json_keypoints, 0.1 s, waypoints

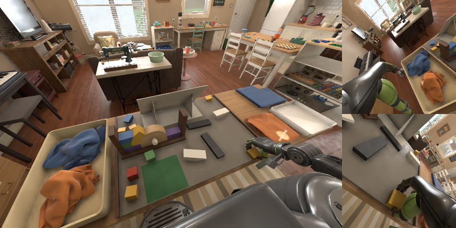R 212 -536 816, 0 -17 -99, 100 1 0, 43, tips 15 16 125, 24 74 126, 7 74 126, -10 40 66, -21 39 60. L 294 414 1197, 0 0 -100, -100 0 0, 96, tips 15 12 123, 23 -106 124, 6 -106 125, -10 -40 66, -21 -39 60. Base. Head -20 45. Camera 95 -28 1385, 67 -24 -71, -34 -94 0
{"right": {"points": [212.2, -515.8, 934.3, 180.4, -536.3, 816.1, 243.8, -536.0, 815.9], "thumb": [15.0, 15.5, 124.6], "index": [23.9, 74.2, 125.8], "middle": [6.7, 73.6, 125.5], "ring": [-9.7, 40.5, 66.0], "little": [-21.5, 39.4, 59.5]}, "left": {"points": [293.9, 414.2, 1316.6, 236.0, 414.2, 1196.6, 352.0, 414.1, 1196.7], "thumb": [15.1, 12.3, 123.0], "index": [23.3, -105.5, 124.3], "middle": [6.2, -106.2, 125.3], "ring": [-9.7, -40.1, 66.2], "little": [-21.1, -38.9, 60.0]}, "base": [0.0, 0.0, 0.000], "head": [-0.349, 0.785]}

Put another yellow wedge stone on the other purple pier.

{"right": {"points": [212.0, -515.1, 938.2, 189.1, -535.9, 820.0, 234.8, -535.2, 819.9], "thumb": [16.0, 32.8, 121.5], "index": [22.9, 68.0, 124.2], "middle": [5.7, 65.5, 122.9], "ring": [-9.7, 40.5, 63.0], "little": [-21.0, 39.4, 56.4]}, "left": {"points": [293.9, 414.2, 1316.7, 235.9, 414.2, 1196.7, 351.9, 414.1, 1196.7], "thumb": [15.0, 12.0, 123.1], "index": [22.6, -105.7, 124.2], "ring": [-9.8, -40.4, 66.2], "little": [-20.9, -38.9, 60.0]}, "base": [0.0, -0.3, 0.000], "head": [-0.337, 0.787]}
